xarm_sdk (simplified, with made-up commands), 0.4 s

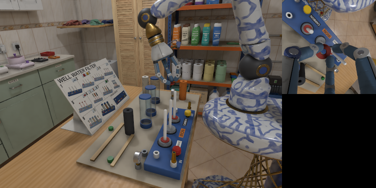R 360 126 1063, -42 7 -91, -29 93 21, 22, tips 0 -21 146, 14 8 145, -16 13 146. Base. Camera 215 794 1308, 35 -84 -41, -93 -37 -4
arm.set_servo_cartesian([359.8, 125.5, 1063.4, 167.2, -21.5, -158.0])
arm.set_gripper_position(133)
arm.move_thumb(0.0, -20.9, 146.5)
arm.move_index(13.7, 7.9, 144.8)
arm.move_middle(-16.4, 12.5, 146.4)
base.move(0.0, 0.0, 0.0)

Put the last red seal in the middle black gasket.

arm.set_servo_cartesian([346.9, 161.7, 1024.9, 166.8, -21.4, -157.4])
arm.set_gripper_position(42)
arm.move_thumb(0.0, -16.8, 144.7)
arm.move_index(14.3, 8.2, 145.1)
arm.move_middle(-13.4, 7.8, 144.5)
base.move(0.2, -0.2, 0.0)
